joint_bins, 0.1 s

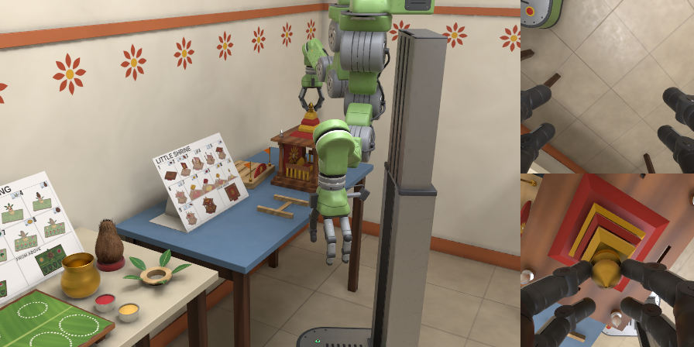R joints 79 7 78 17 133 129 -128, 172 -688 349, 0 0 -100, -100 -4 0, 22, tips 18 -19 147, 18 19 147, -18 19 146, -18 -19 147. L joints 74 -24 73 64 61 -150 -87, 182 560 312, 0 0 -100, -27 96 1, 92, tips 19 54 147, 18 -54 147, -18 -54 146, -18 54 147. Torso joints 844. Base. Camera 286 1676 895, 4 -94 -34, -100 -5 0

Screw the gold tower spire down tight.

129 128 131 124 130 126 106 42 128 128 128 128 128 128 128 128 128 128 128 128 128 128 128 128 128 128 128 186 128 128 128 128 128 128 128 128 128 128 128 128 128 128 128 128
